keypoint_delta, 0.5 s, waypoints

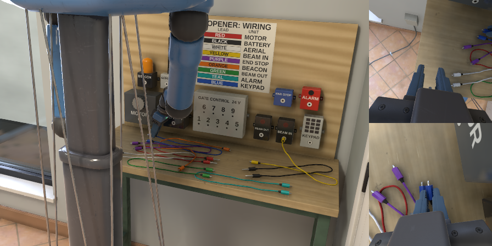R -123 655 1670, -36 92 15, 38 0 93, 13. L -380 514 1585, 14 92 36, 94 0 -35, 26. Base. Camera 699, 1 34 94, 100 -3 0

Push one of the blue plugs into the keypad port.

R532426404508499527504500501 L500500499500499500500499500 B500500500
